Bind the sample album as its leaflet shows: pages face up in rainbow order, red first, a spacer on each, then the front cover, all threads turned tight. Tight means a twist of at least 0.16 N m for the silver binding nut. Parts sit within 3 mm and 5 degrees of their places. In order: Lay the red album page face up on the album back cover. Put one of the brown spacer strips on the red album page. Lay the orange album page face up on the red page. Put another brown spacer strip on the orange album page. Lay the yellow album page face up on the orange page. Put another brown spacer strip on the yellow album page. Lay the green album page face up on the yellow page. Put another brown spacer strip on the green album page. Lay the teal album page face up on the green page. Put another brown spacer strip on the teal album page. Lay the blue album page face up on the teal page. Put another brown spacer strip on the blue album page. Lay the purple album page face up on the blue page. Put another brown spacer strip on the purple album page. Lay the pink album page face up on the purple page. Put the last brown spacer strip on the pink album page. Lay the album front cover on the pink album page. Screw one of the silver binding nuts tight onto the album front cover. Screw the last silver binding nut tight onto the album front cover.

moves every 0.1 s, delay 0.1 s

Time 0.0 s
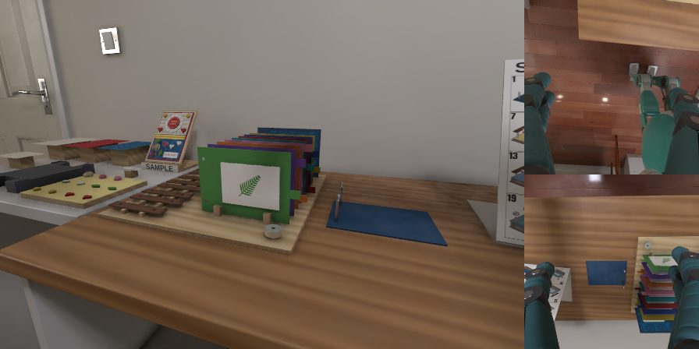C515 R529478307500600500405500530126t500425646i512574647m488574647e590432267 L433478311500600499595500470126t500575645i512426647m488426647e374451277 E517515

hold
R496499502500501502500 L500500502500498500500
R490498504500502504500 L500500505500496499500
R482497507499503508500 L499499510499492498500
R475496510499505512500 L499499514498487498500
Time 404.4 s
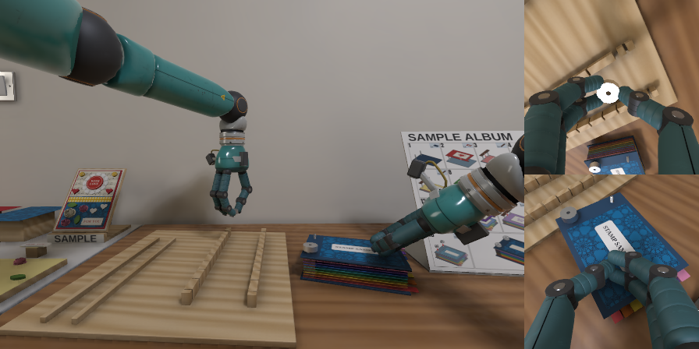C505 R550539353447564555572500569000t500495645i512504646m488503645e580517248 L485533397500600500557500582014t500514643i512483645m488484645e440465338 E536504

L524499492499457500500
L525500492499457500500e515496500
L525500492499457500500e516495500
L526501491499457500500
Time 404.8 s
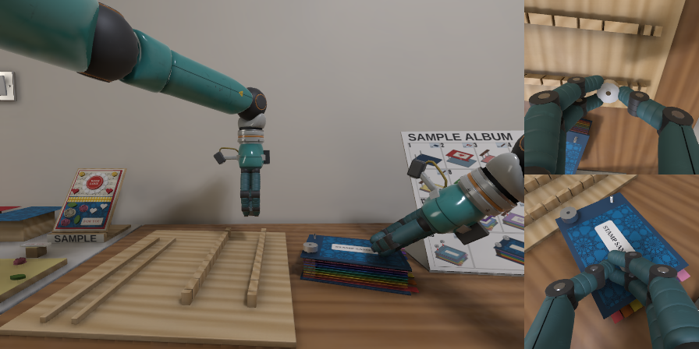C505 R550539353447564555572500569000t500495645i512504646m488503645e580517248 L496532394500600500495500600014t500514643i512483645m488484645e446464338 E536504

L526502491500457500500
L527503491500457500500
L529502491499457500500
L530502490499457500500
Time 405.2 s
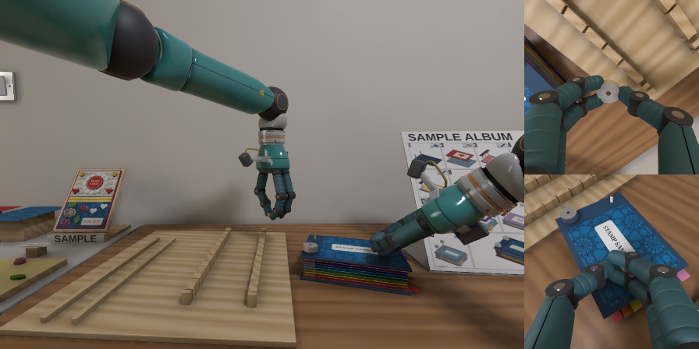C505 R550539353447564555572500569000t500495645i512504646m488503645e580517248 L507533390500600500436500577014t500514643i512483645m488484645e453463338 E536504

L531503489499457500500
L531504490500458500500
L531504490500460500500
L524504492500468500500
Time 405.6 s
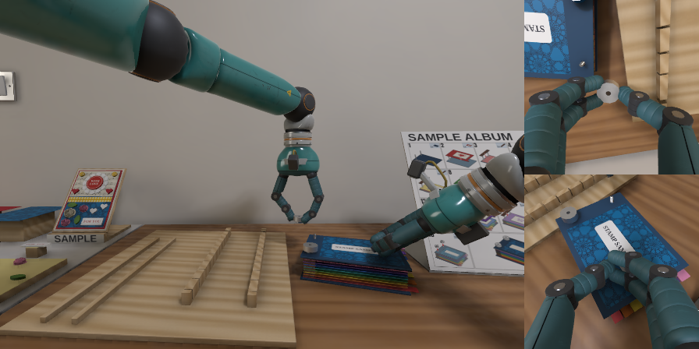C505 R550539353447564555572500569000t500495645i512504646m488503645e580517248 L521534385500600500403500523014t500514643i512483645m488484645e463464337 E536504

L514506495500481500500
L506506499500491500500
L502504500
hold
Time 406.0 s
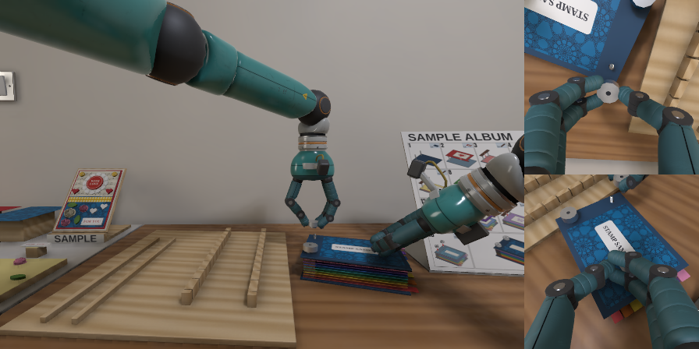C505 R550539353447564555572500569000t500495645i512504646m488503645e580517248 L526536383500600500400500497014t500514643i512483645m488484645e469466336 E536504

hold
L499501494
L499502488
L499504488
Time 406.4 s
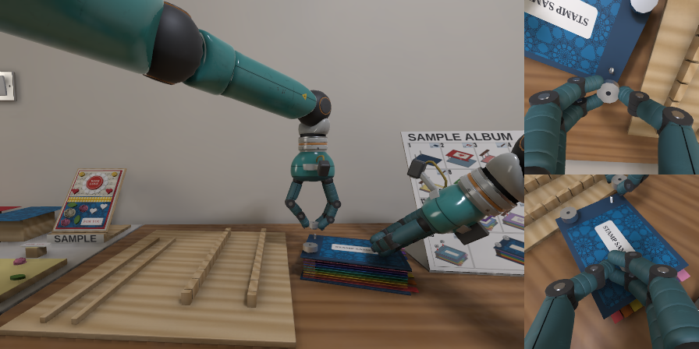C505 R550539353447564555572500569000t500495645i512504646m488503645e580517248 L526536381500600500400500498014t500514643i512483645m488484645e468465336 E536504

L499506490
L499506494
L500505498499500500500
L500505500
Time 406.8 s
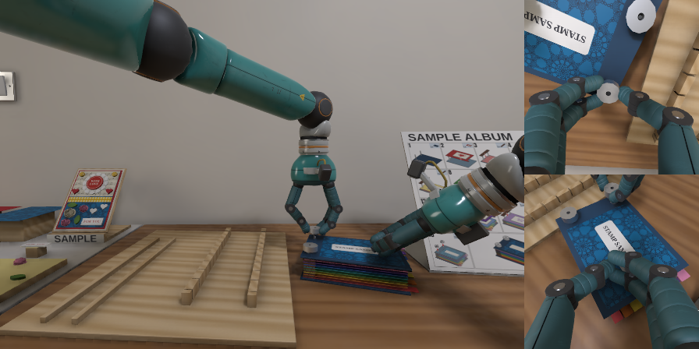C505 R550539353447564555572500569000t500495645i512504646m488503646e580517248 L526538378500600501400500498013t500514643i512483645m488484645e465464336 E536504

hold
R500503500
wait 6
L500501501
L500503501
L500503501
hold
hold
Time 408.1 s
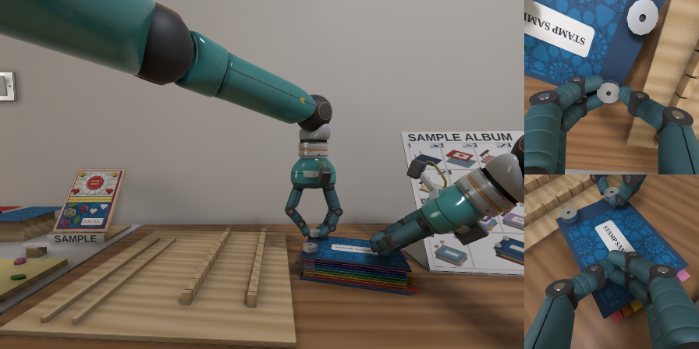C505 R550539353447564555572500569000t500495645i512504646m488504646e580517248 L526539378500600500400500498013t500515643i512483645m488484645e465465337 E536504

L500503501500513500500
L500503502500527500500
L500503502501539500500
L500503502501547500500e502501500
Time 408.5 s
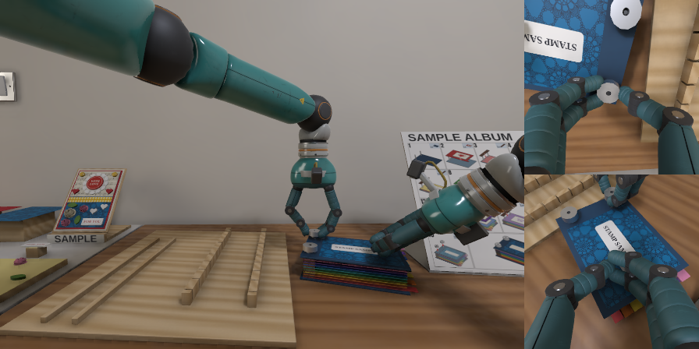C505 R550539353447564555572500569000t500495645i512504646m488504646e580517248 L526539378500600500403500524013t500515643i512483645m488484645e465466337 E536504

L500503503500551500500
L500503503501552500500
L500503502501552500500
L501503502501552501500
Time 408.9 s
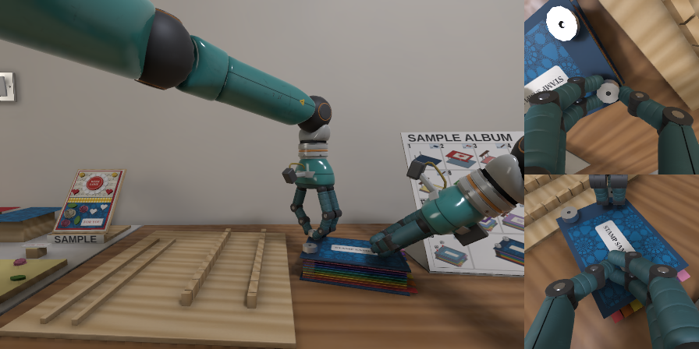C505 R550539353447564555572500569000t500495645i512504646m488504646e580517248 L526540378501600500446501584013t500514643i512483645m488484645e465467337 E536504

L501503502501553501500
L501503501501553500500
L500503501501552500500
L500503501500552500500
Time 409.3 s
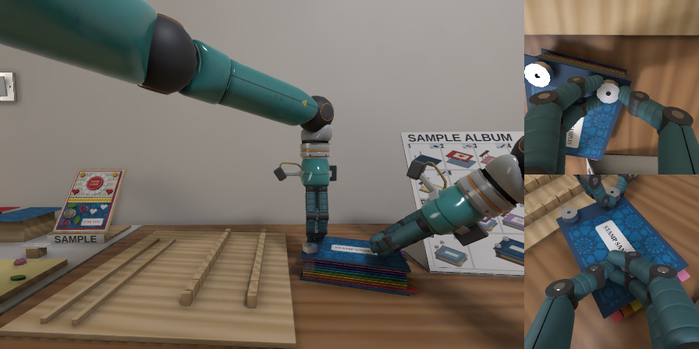C505 R550539353447564555572500569000t500495645i512504646m488504646e580517248 L527540378500600500531500595013t500514643i512483645m488484645e466469337 E536504

L500503501501552500500
L500503500501552500500
L500503500501552500500
L500503500501552500500
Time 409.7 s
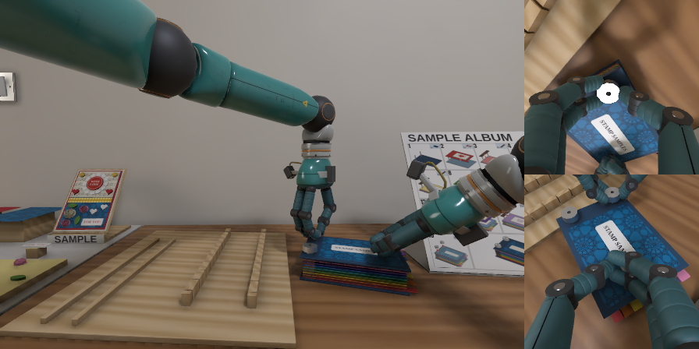C505 R550539353447564555572500569000t500495645i512504646m488504646e580518248 L528540378500600500584500555013t500515643i512484645m488484645e466470337 E536504

L500503500500552500500
L499503500500553500500
L499503500501553499500e498499502
L499503500501552499500
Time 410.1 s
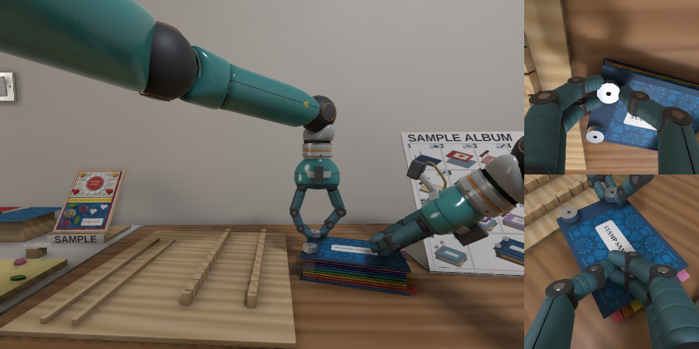C505 R550539353447564555572500569000t500495645i512504646m488504646e580517248 L528540377500600500598500479013t500515643i512484645m488484645e466471337 E536504

L499502500500552500500
L499503500500552500500
L498503500500552500500
L498502500500552499500
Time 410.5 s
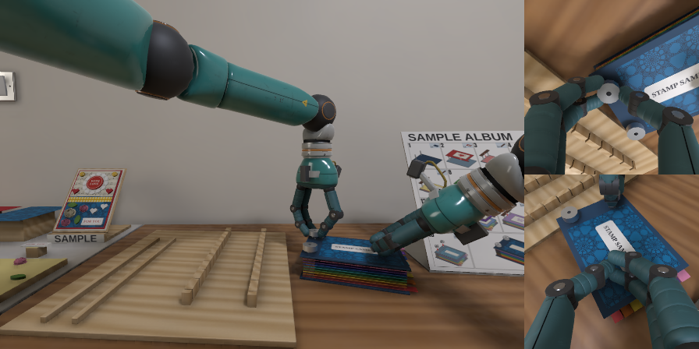C505 R550539353447564555572500569000t500495645i512504646m488504646e580517248 L527540377500600500556500417013t500515643i512484645m488484645e465470337 E536504

L498503500500553500500
L498503501500553500500
L498502501500552500500
L498502501500550500500
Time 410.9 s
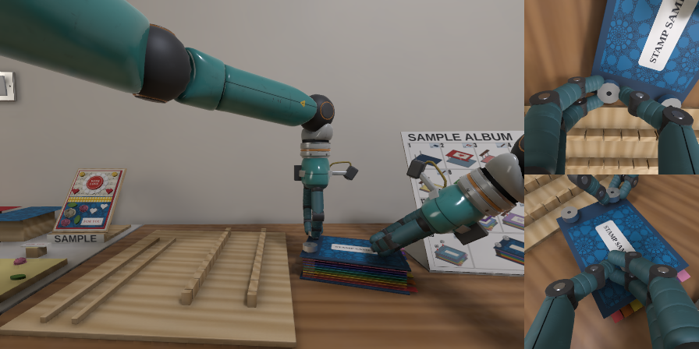C505 R550539353447564555572500569000t500495645i512504646m488504646e580517248 L527539377500600500472500404013t500515643i512484645m488485645e464471337 E536504

L498503501500544500500
L498502501500534500500
L498502501500519500500
hold
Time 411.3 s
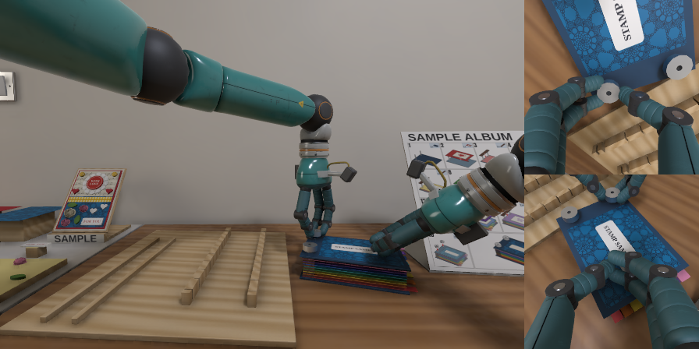C505 R550539353447564555572500569000t500495645i512504646m488504646e580517248 L526540377500600500430500429013t500515643i512484645m488484645e463472337 E536504

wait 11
L499502500t500482491i500516493m500515494
L499501500t500491496i500508497m500507497
L499500500t500501500i500500501m500500501
Lt500502500i500499500m500499500
L499499500500498500500t500503500i500498500m500498500
L500495501500492500500t500503500i500497499m500497499
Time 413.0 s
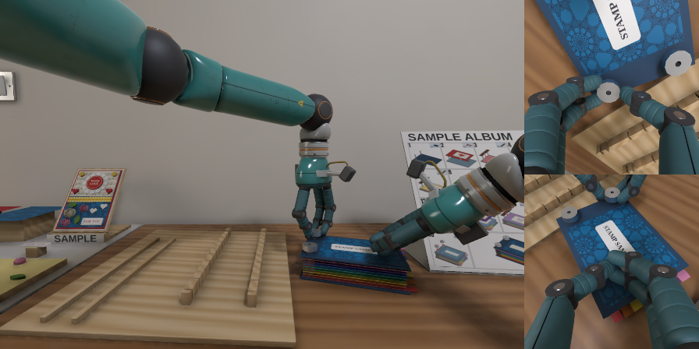C505 R550539353447564555572500569000t500495645i512504646m488504646e580517248 L526539377500600500429500430018t500517644i512481646m488482646e463472337 E536504

L501491502500483500500t500503500m500497499
L502491501499471500500i500498499m500498500e504492499
L502494500499461500500t500503501i500498501m500498501
L502497500500452501500t500504501i500498501m500497501
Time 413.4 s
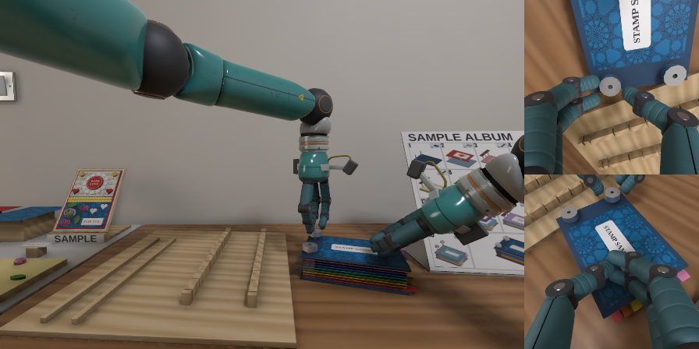C505 R550539353447564555572500569000t500495645i512504646m488504646e580517248 L526536377500600500456500410024t500520644i512478645m488479645e463470337 E536504

L501500500500445501500t500504501i500498501m500497501
L502501500499443500500t500503501
L501501500499443500500t500502501
L501500500500443500500
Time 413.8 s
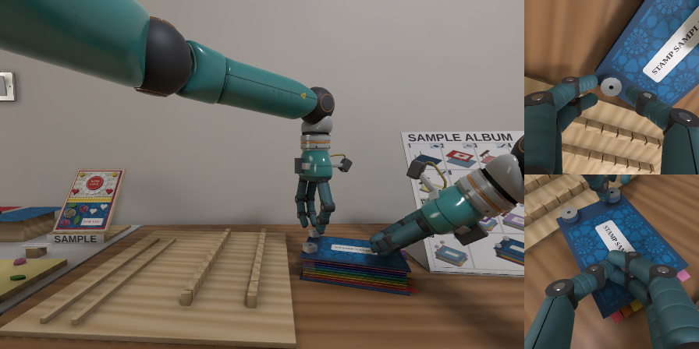C505 R550539353447564555572500569000t500495645i512504646m488504646e580517248 L527536377500600500535500406030t500524645i512477646m488477646e464469337 E536504

L501500501500443500500i500499500
L501500501499443500500
L501501501499443500500e504495500
L500501501500442501500
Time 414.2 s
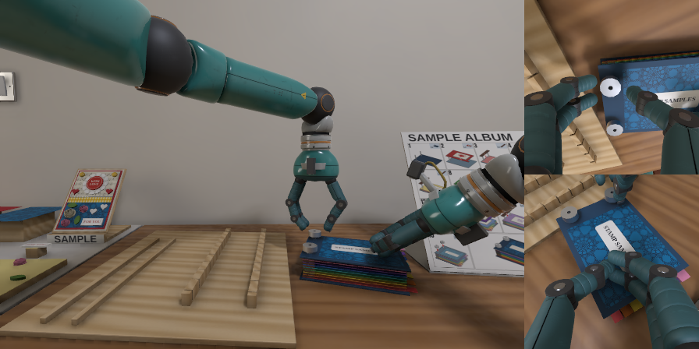C505 R550539353447564555572500569000t500495645i512504646m488503646e580517248 L527536378500600500594500466032t500525645i512476646m488476646e465469337 E536504

L500500501500442501500
L500500501499443500500
L500500501499443500500
L500500501500443500500
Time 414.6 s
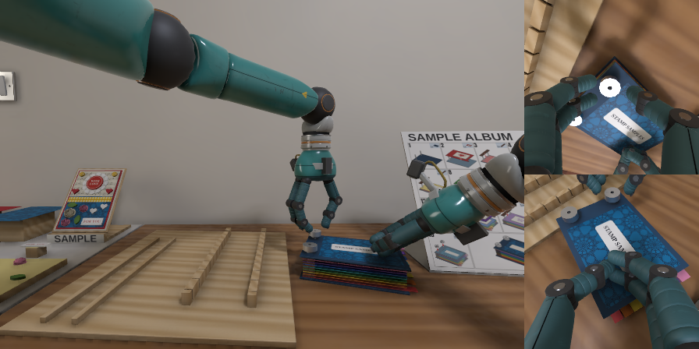C505 R550539353447564555572500569000t500495645i512504646m488504646e580517248 L527536378500600500587500550032t500525645i512476646m488476646e465467337 E536504

L500500501500443500500
L499500501499442500500
L499500501499442500500
L499500500499443501500
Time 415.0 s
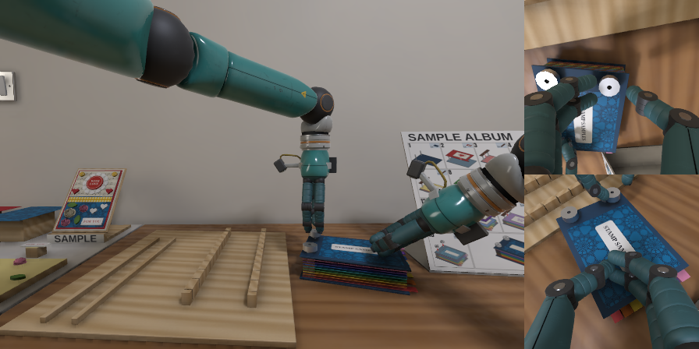C505 R550539353447564555572500569000t500495645i512504646m488504646e580517248 L527536378500600500518500598032t500525645i512476646m488476646e465466336 E536504

L499500500499443501500
L500501500500443500500e501495500
L500501500500443500500
L499500499499442500500
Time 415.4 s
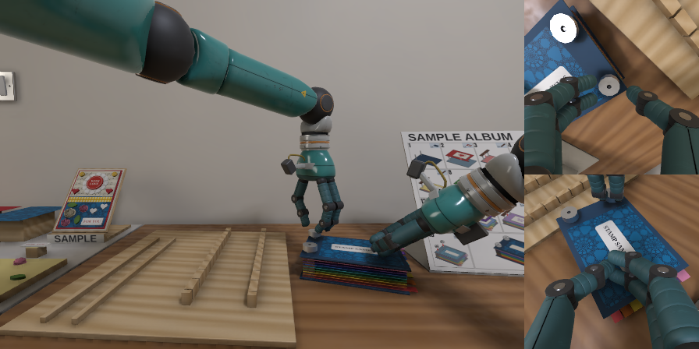C505 R550539353447564555572500569000t500495645i512504646m488504646e580517248 L527536378500600500437500578032t500525645i512476646m488476646e465465336 E536504

L499500499499443500500
L500502499499449500500
L501504499499456500500
L500505500500466500500
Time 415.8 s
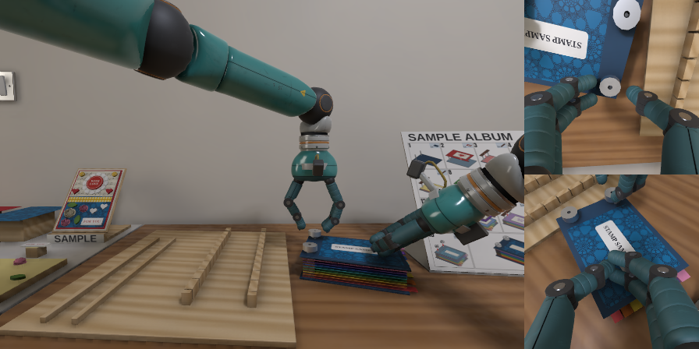C505 R550539353447564555572500569000t500495645i512504646m488504646e580517248 L526536378500600500400500508032t500525645i512476646m488476646e465464336 E536504

L500505500500477500500
L500503500500488500500
hold
hold
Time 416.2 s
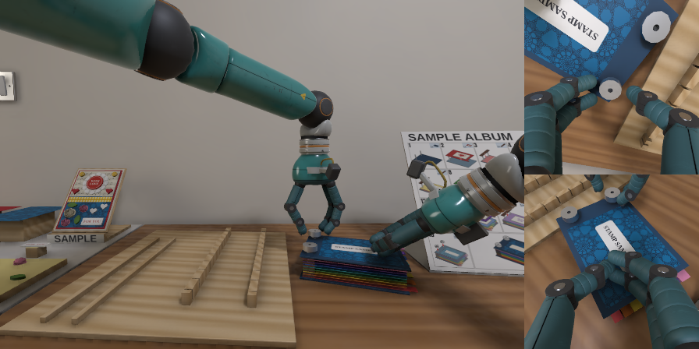C505 R550539353447564555572500569000t500495645i512504646m488503646e580517248 L526538378500600500402500478032t500525645i512476646m488476646e465464336 E536504

Lt500496500i500503500m500503500
Lt500495500i500504500m500504500
Lt500495500i500504500
Lt500495500i500504500m500504500
Lt500495500i500504500m500504500
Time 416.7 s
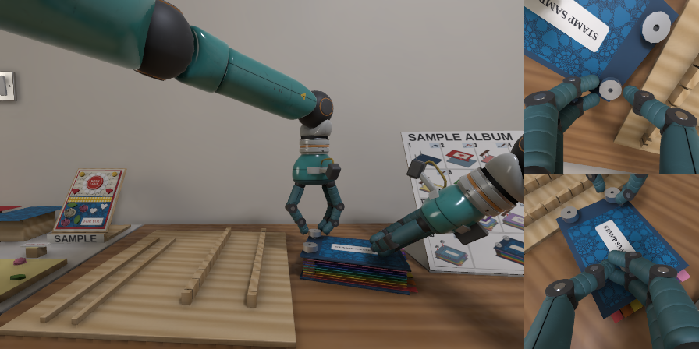C505 R550539353447564555572500569000t500495645i512504646m488503646e580517248 L526538378500600500402500479024t500521645i512479646m488480646e465464336 E536504

Lt500495500i500504500m500504500
L500501500t500501500i500504500m500504500
Li500499500m500504500
Lt500498499i500501500m500499500
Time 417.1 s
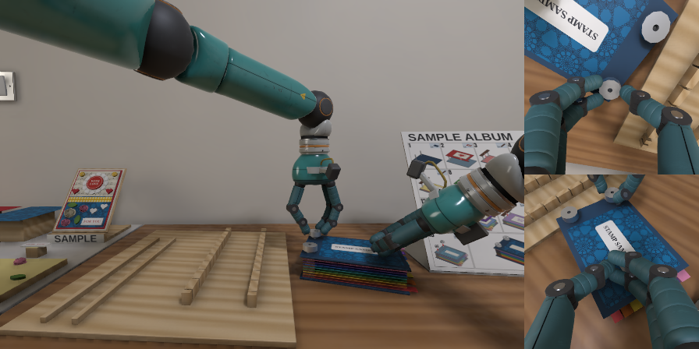C505 R550539353447564555572500569000t500495645i512504646m488503646e580517248 L526538378500600500402500479018t500519646i512482647m488484646e465464336 E536504

Lt500487495i500508497m500506497
Lt500477490i500516494m500514494
Li500516494
Lt500484493i500512496m500511496
hold
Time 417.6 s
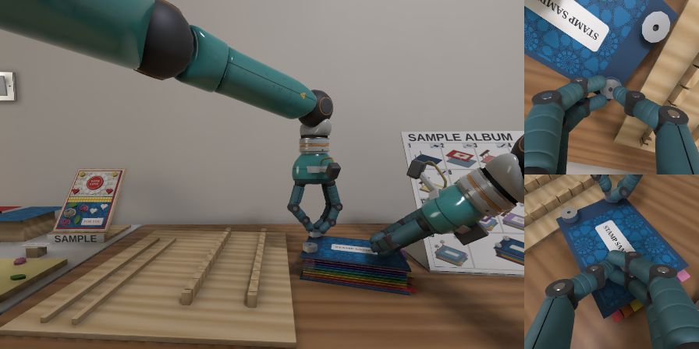C505 R550539353447564555572500569000t500495645i512504646m488504646e580517248 L526537378500600501402501479006t500510643i512486645m488487645e465464336 E536504

L500503500499501500500t500488494m500510496
L500504501500508500500t500487494i500512495m500511496
L500506501500518501500t500486493i500513495
L500506501500533500500t500485493m500512495
